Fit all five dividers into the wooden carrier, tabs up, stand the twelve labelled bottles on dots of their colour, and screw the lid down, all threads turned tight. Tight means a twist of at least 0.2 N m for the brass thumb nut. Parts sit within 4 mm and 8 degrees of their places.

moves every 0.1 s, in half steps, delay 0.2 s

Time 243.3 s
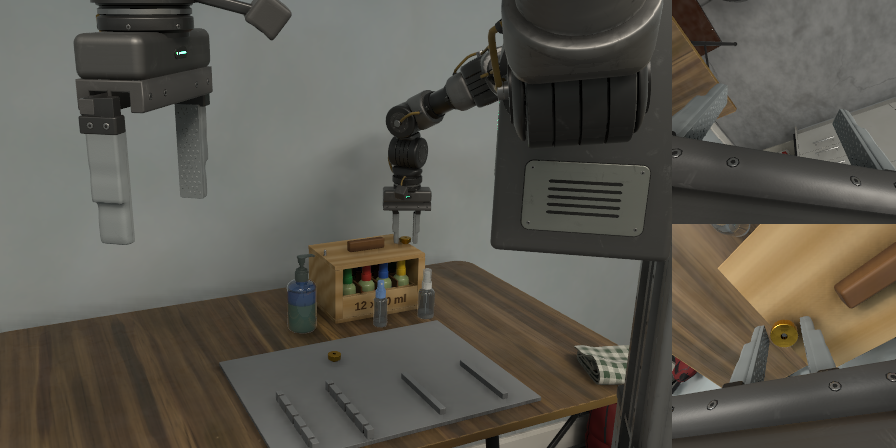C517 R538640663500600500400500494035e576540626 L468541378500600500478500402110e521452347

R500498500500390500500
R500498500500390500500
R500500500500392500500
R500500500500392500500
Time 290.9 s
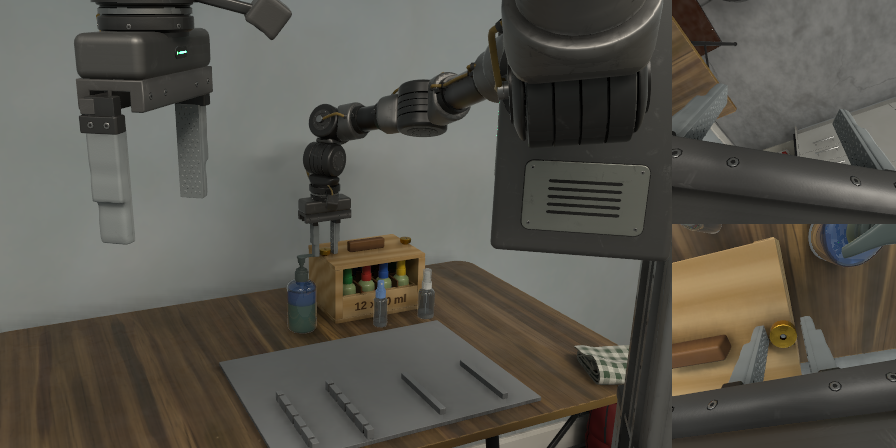C517 R491640641500600499414500449035e541554613 L468541378500600500478500402110e521452347

R502498500500390500500
R500498500500390500500
R500498500500390500500
R500500500500390500500
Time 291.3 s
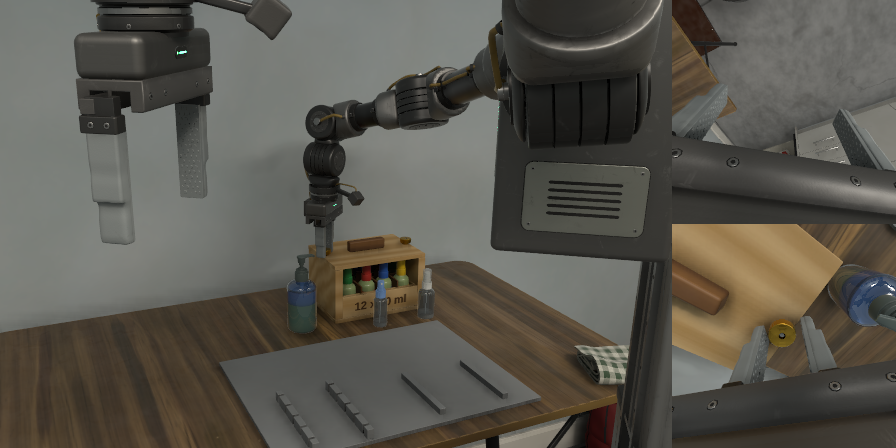C517 R491640641500600500475500403035e540551614 L468541378500600500478500402110e521452347

R500500500500390502500
R500500500500390502500
R502500500500390500500
R500498500502390500500
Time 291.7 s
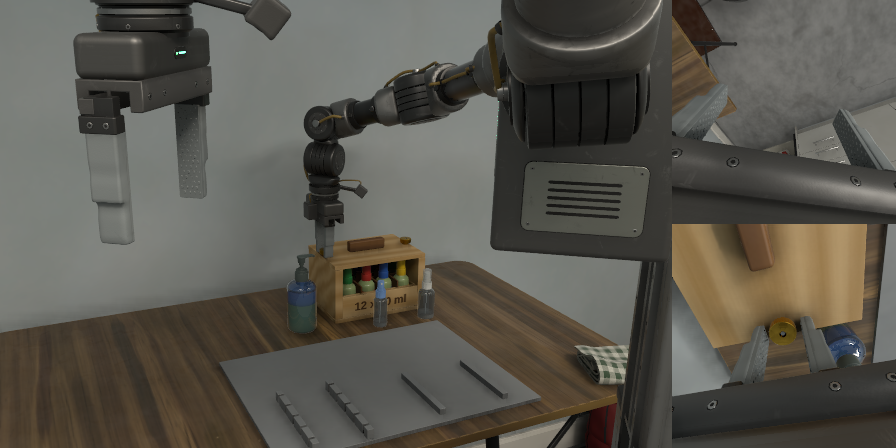C517 R491640641499600499551500414035e540549615 L468541378500600500478500402110e521452347

R500500500500392500500
R500500500500390500500
R500500500500390500500e498480502
R500498500500392502500
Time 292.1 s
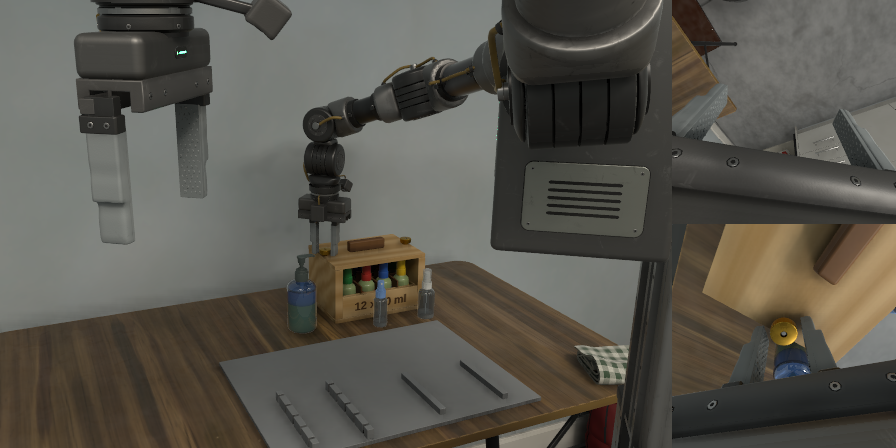C517 R491640641500600500597500475035e540546616 L468541378500600500478500402110e521452347

R500498500500392500500
R500500500500392500500
R498500500500390500500
R500500500500392500500
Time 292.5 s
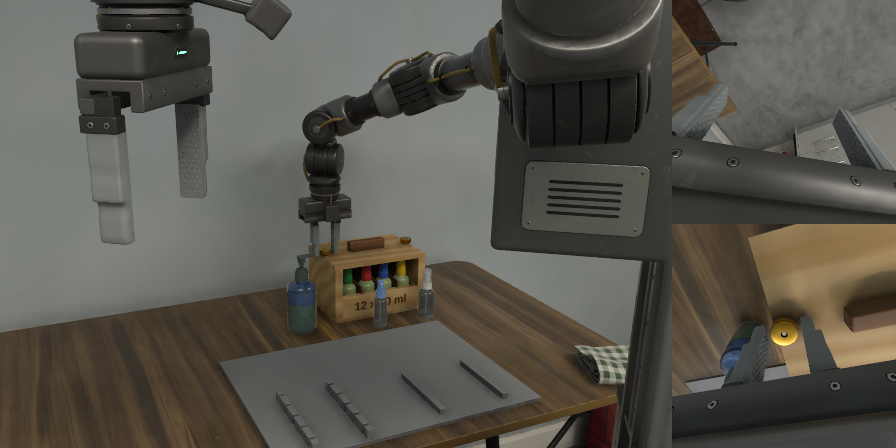C517 R491640641500600500586500550035e539543616 L468541378500600500478500402110e521452347

R500498500500390502500
R500498500500390502500
R502500500500390500500
R500500498500392500500
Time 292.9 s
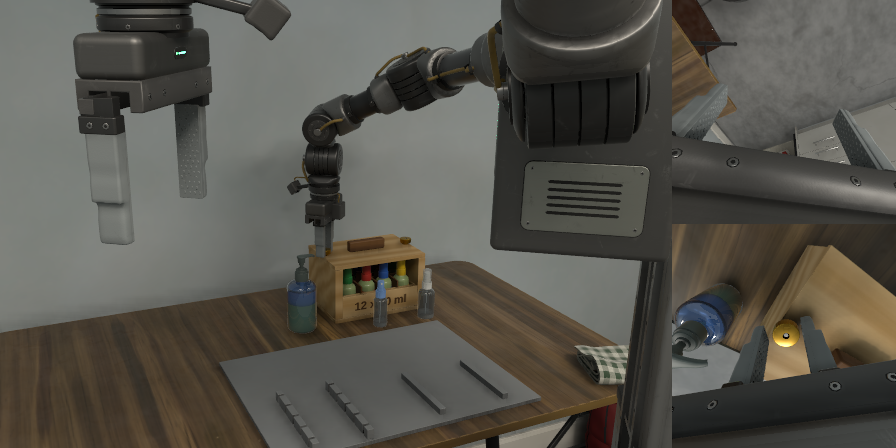C517 R491640641500600500526500597035e538540617 L468541378500600500478500402110e521452347

R500500500500392500500
R500498500500392500500
R500500500500390500500
R500500500500390500500
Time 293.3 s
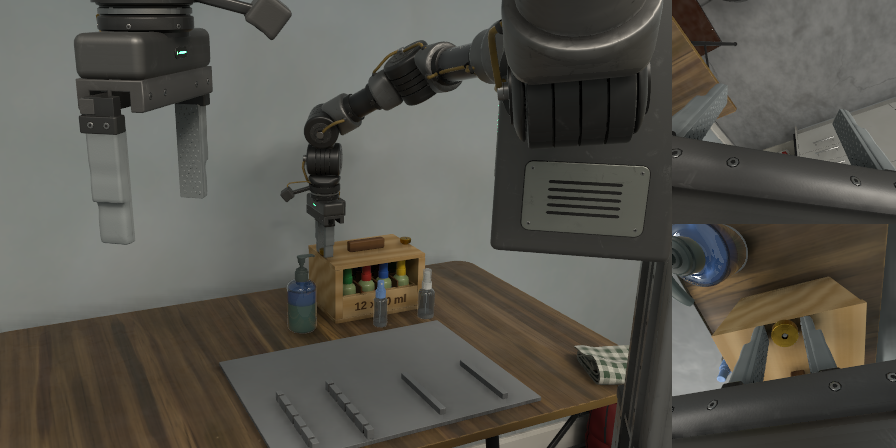C517 R491640641500600500451500587035e537537617 L468541378500600500478500402110e521452347

R500498500500390500500
R502498500500398500500e490476498
R500500500500434500500
hold
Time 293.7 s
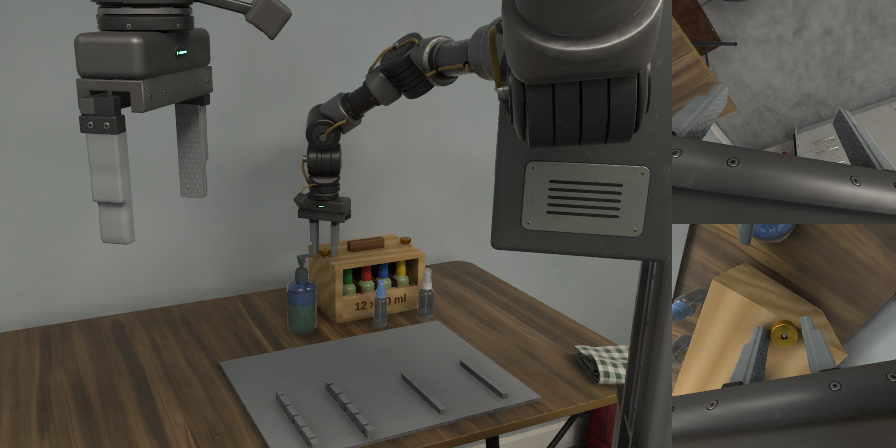C517 R491640641500600500404500527035e535533616 L468541378500600500478500402110e521452347

hold
hold
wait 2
R502500500500512500465
R500500500500528500500
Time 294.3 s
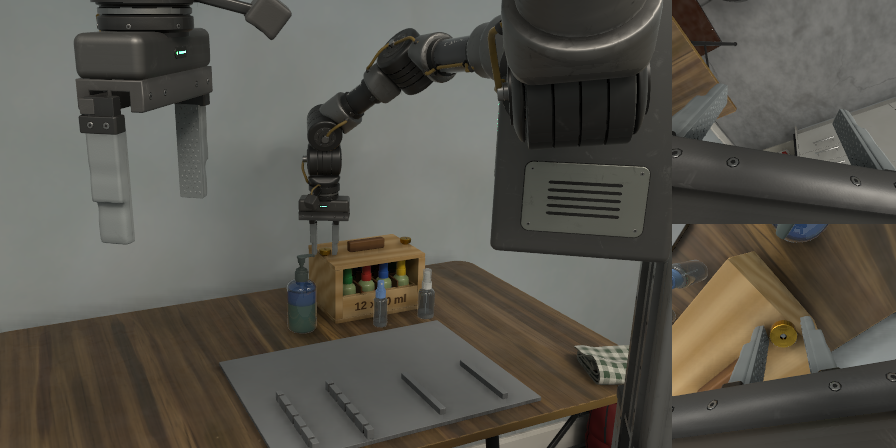C517 R491640641500600500400500507035e534531616 L468541378500600500478500402110e521452347

R500500500500562500500
R500500500500592500500
R500500500500608500500
R500500500500612500500
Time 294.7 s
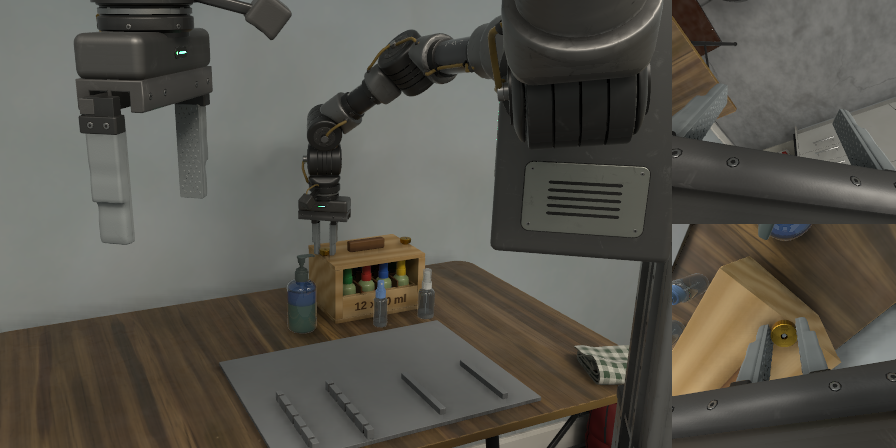C517 R491640641500600500404500529025e535532616 L468541378500600500478500402110e521452347

R500500500500614500500
R500500498500608500500
R502500498500584500500
R502500498500556500500
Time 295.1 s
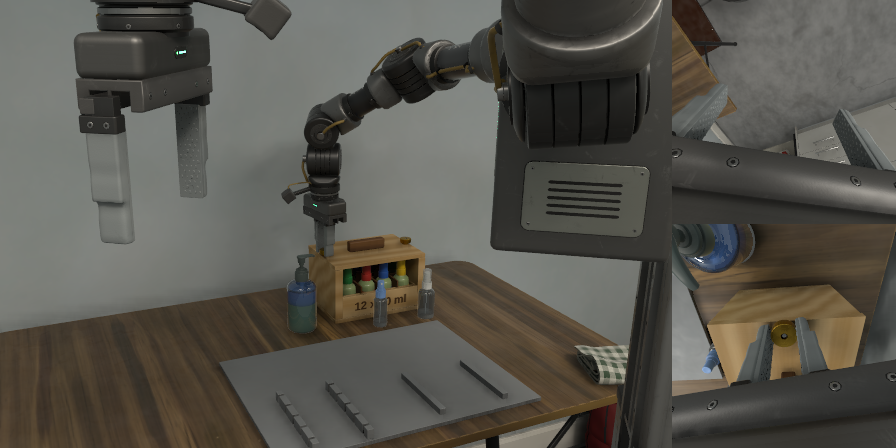C517 R491640641500600500453500588025e536536617 L468541378500600500478500402110e521452347

R502500498500540500500
R502500498500538500500
R502500498500536500500
R502500498500542500500
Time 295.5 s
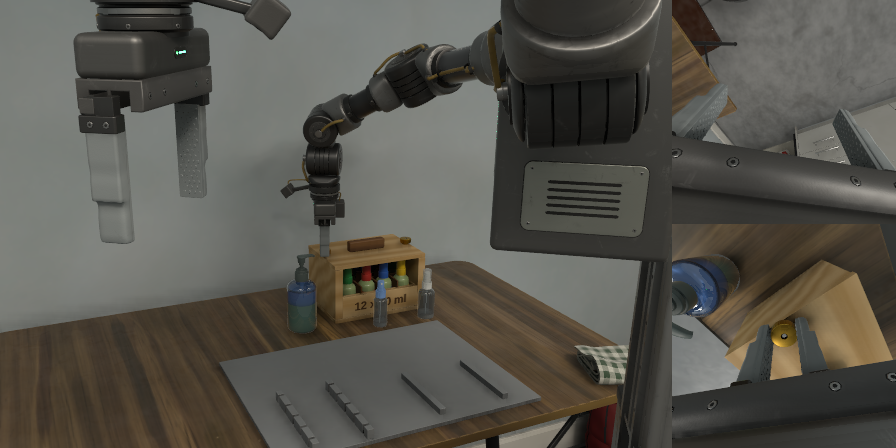C517 R491640641500600500499500600025e538538617 L468541378500600500478500402110e521452347

R502500496500566500500
R502500496500594500500
R502500496500608500500
R500500496500610500500
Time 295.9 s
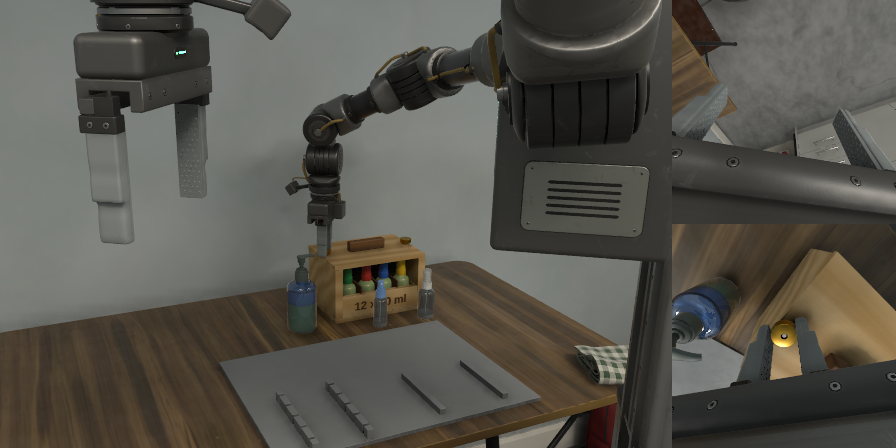C517 R491640641499600500533500594025e538540617 L468541378500600500478500402110e521452347

R500500496500612500500
R500500496498612500500
R500500496498612500500
R500500496498612500500
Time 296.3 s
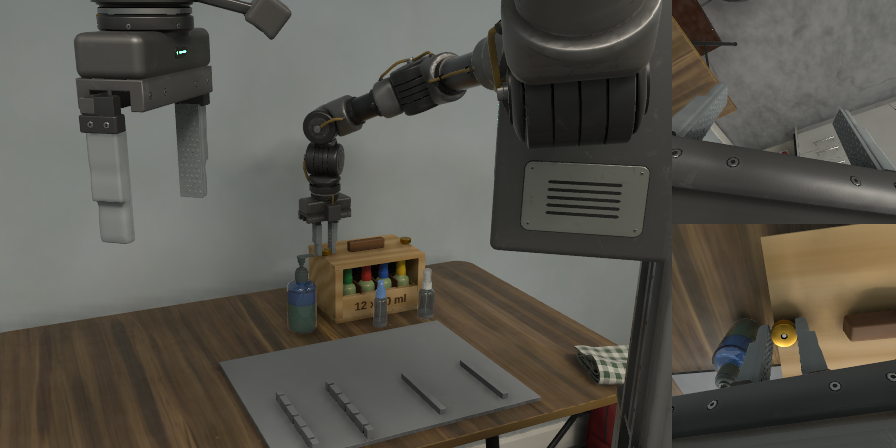C517 R491640641499600500590500543025e540543616 L468541378500600500478500402110e521452347

R500500496498612500500
R498500496500612500500
R498500496500612500500
R498500496500608500500
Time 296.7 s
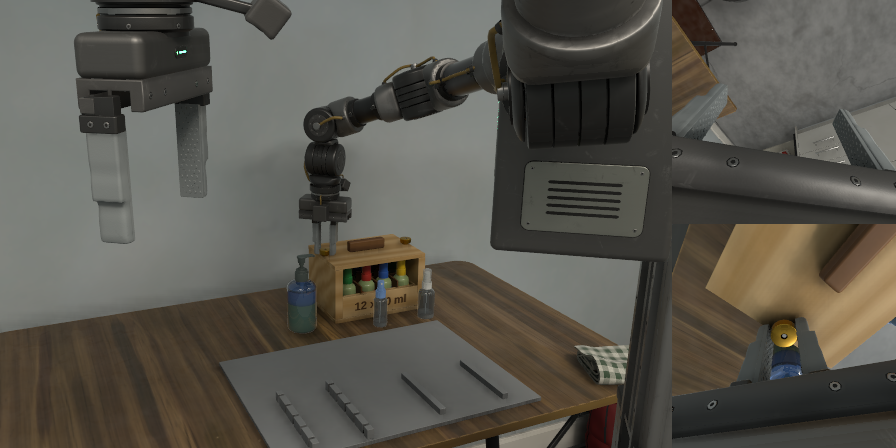C517 R491640641500600500593500464025e540546616 L468541378500600500478500402110e521452347

R498500496498588500500
R498500496498564500500
R496500496500554500500
R496500496500550500500e498498498
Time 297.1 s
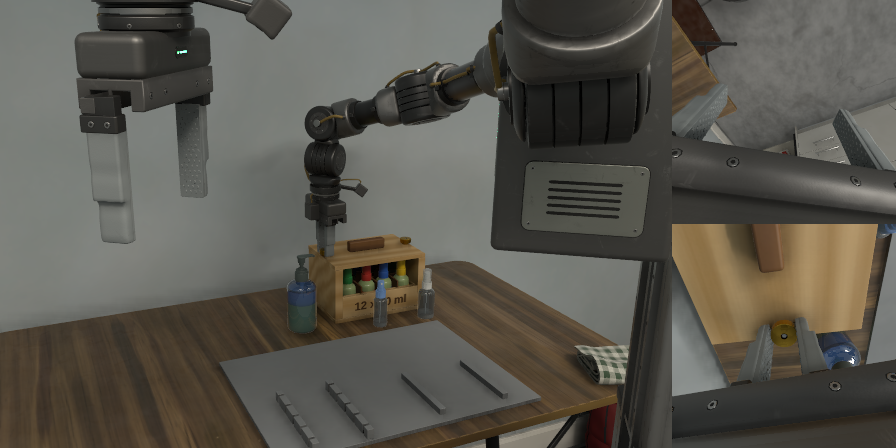C517 R491640641500600500545500411025e541549615 L468540378500600500478500402110e521452347

R496500496500550502500
R496500498500548502500
R496500498500548500500
R496500498500550500500
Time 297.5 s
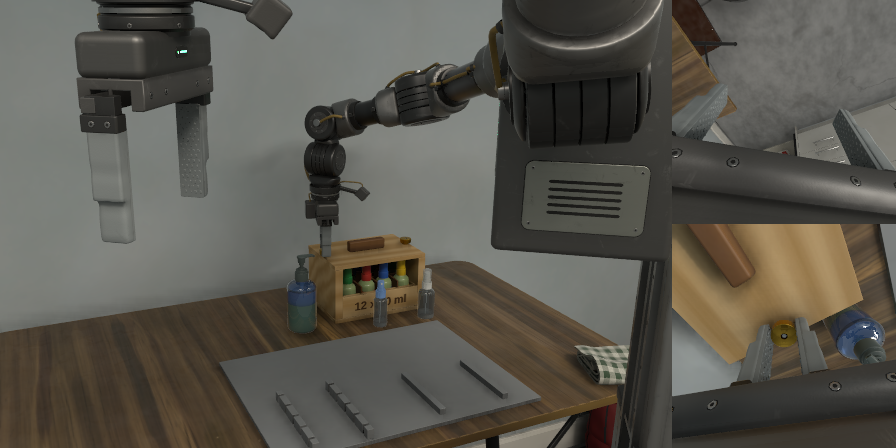C517 R491640641500600500509500400025e541549615 L468540378500600500478500402110e521452347

R496500498500550502500
R496500498500548502500
R496500498500548502500
R496500498500548500500
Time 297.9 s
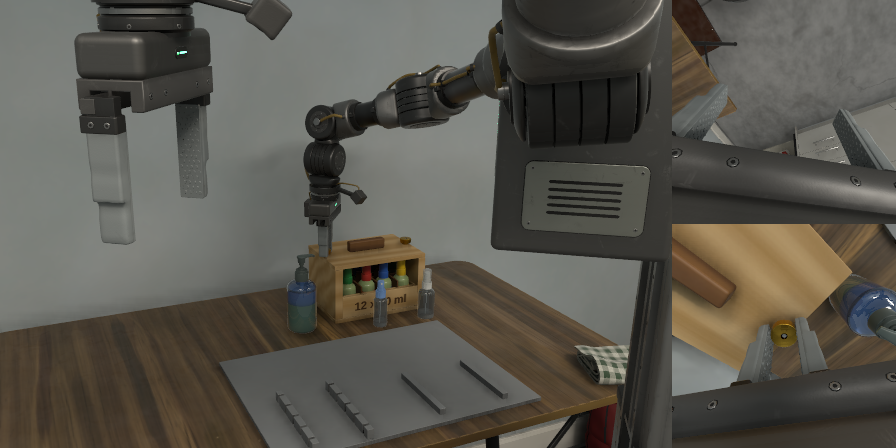C517 R491640641500600500473500404025e541551614 L468541378500600500478500402110e521452347

R498500498498538500500
R500500500500482500500
hold
hold
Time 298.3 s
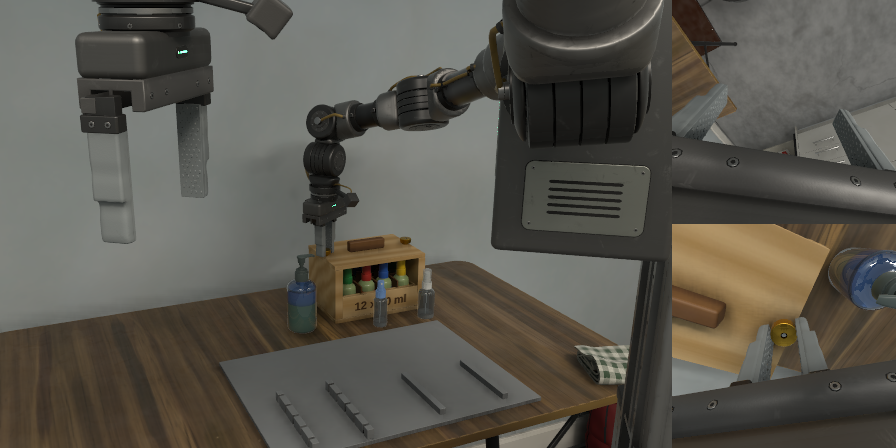C517 R491640641500600500445500417025e541552614 L468540378500600500478500402110e521452347

hold
hold
R500500498500510500500
R500500498500518500500
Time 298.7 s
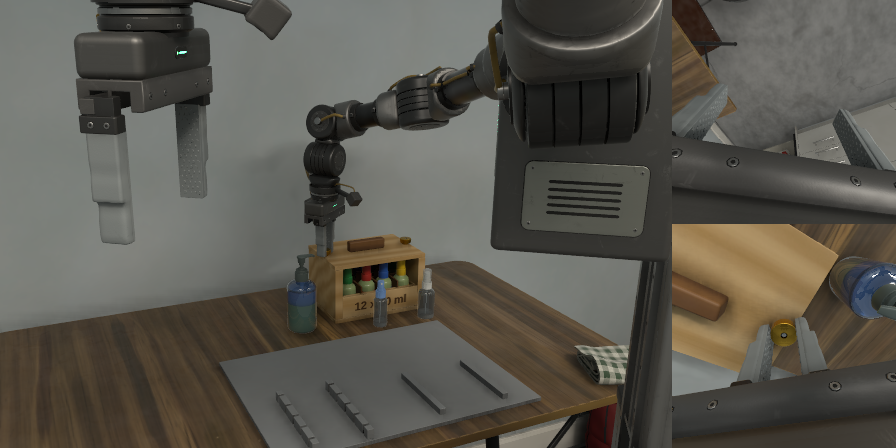C517 R491640641500600500457500410025e541551614 L468541378500600500478500402110e521452347

R500500498500524500500
R500500498500524500500
R500500500500516500500
R500500500500508500500
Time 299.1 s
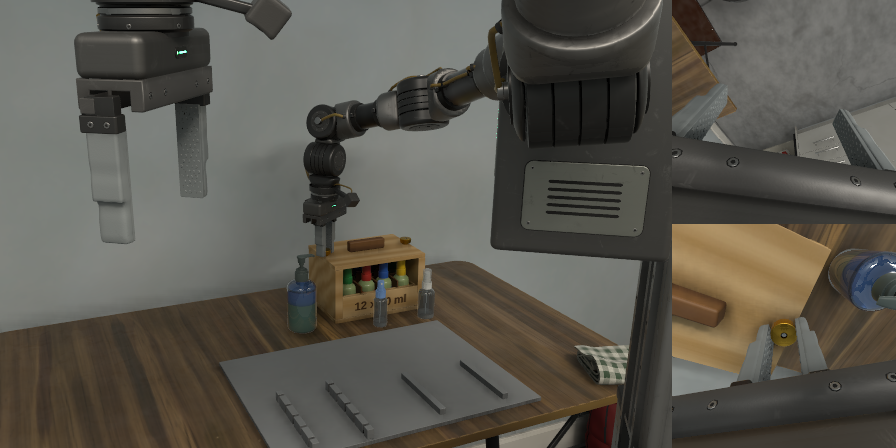C517 R491640641500600500446500416025e541552614 L468540378500600500478500402110e521452347

hold
hold
R500500500500502500526
hold
hold
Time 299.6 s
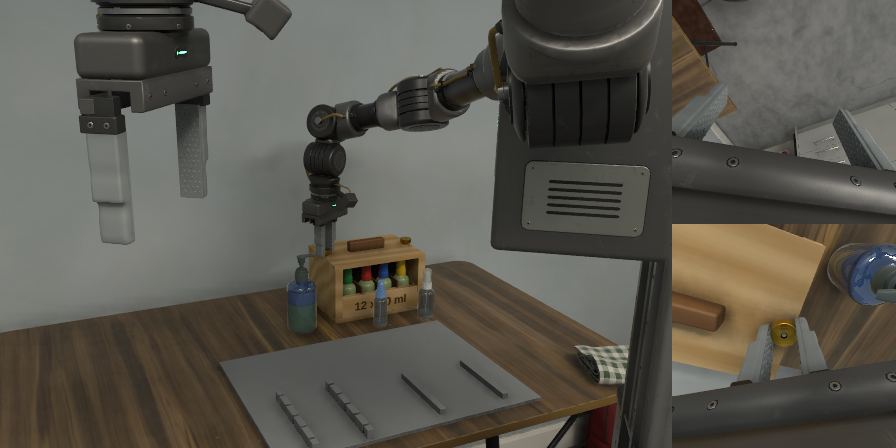C517 R491640641500600500442500418025e541552614 L468541378500600500478500402110e521452347

hold
hold
hold
R502490500
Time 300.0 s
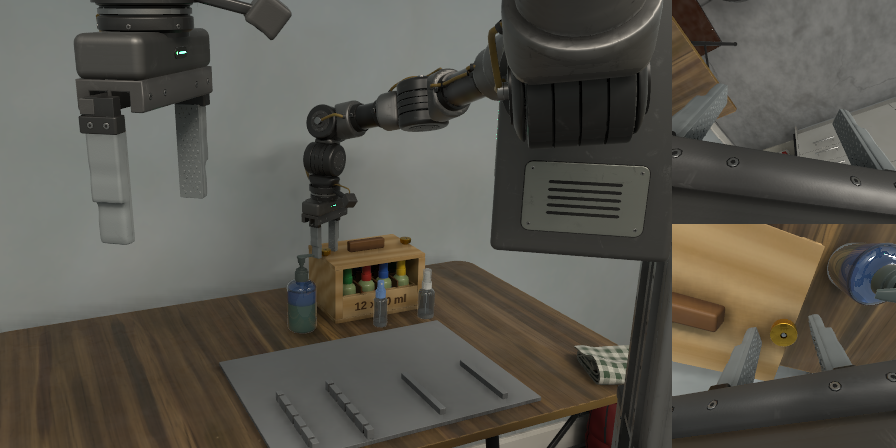C517 R491640641500600500442500419051e541552614 L468541378500600500478500402110e521452347

R502472500
R502446498
R504426492e525458525
R511424476e537450531
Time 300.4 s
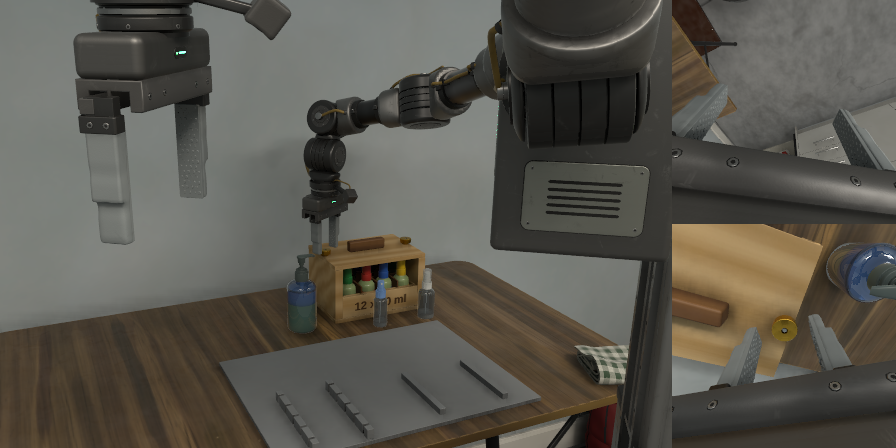C517 R491637641500600500442500419051e542551615 L468541378500600500478500402110e521452347

R524436451e551452532
R537460430e559458530
R545482416e557466524
R543498420e545474516
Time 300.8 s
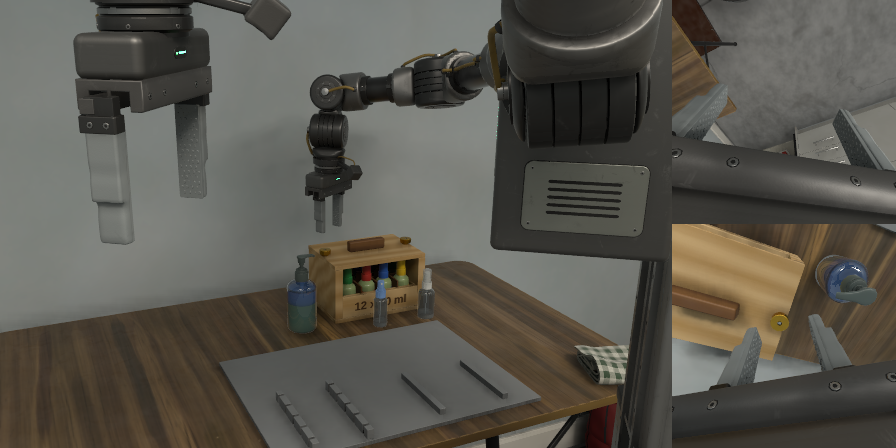C517 R494622634500600501442500419051e550542621 L468541378500600500478500402110e521452347

R534502437e528478511
R521502461e516484507
hold
R500500496
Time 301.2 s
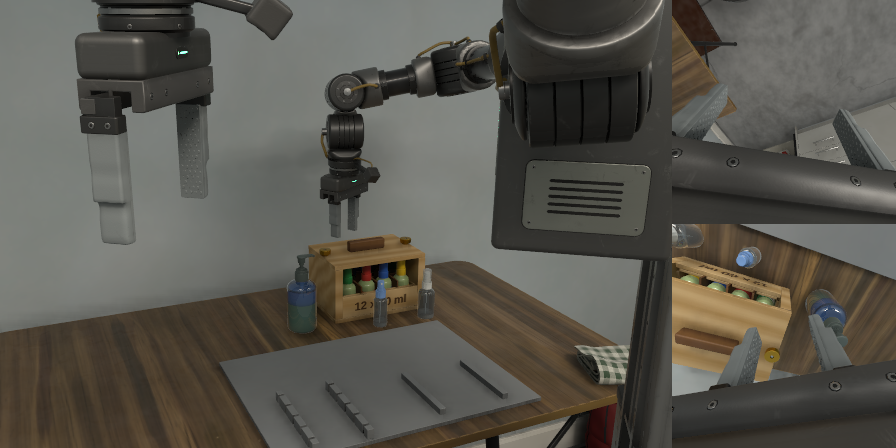C517 R502621620500600501442501419051e559536625 L468541378500600500478500402110e521452347

hold
hold
hold
hold
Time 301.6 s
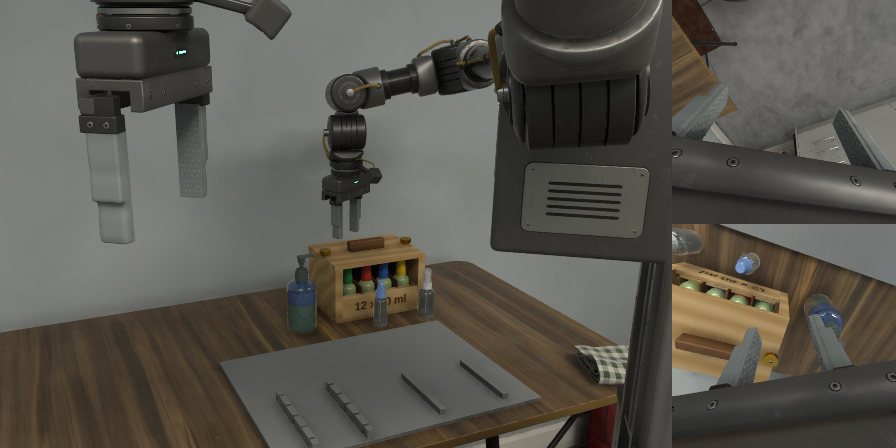C517 R503621619500600500442500419051e560535625 L468540378500600500478500402110e522452347

hold
hold
hold
hold
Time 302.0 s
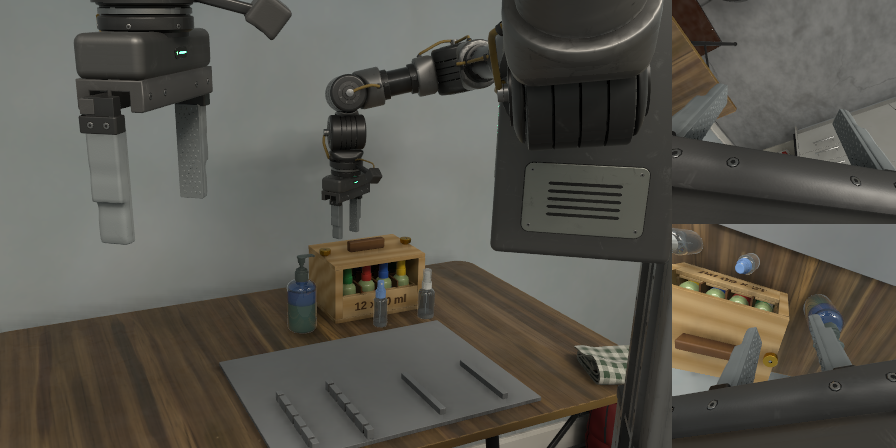C517 R503621619500600500442500419051e560535625 L468541378500600500478500402110e522452347

hold
hold
hold
hold
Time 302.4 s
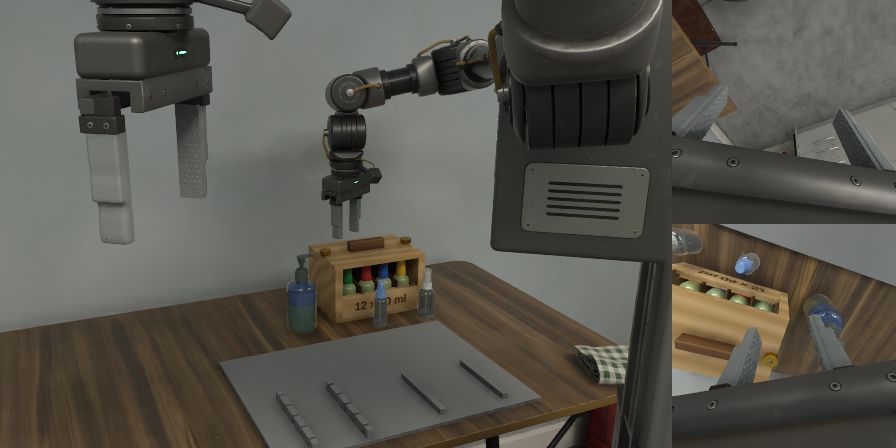C517 R503622619500600500442500419051e560535625 L468541378500600500478500402110e522452347

done
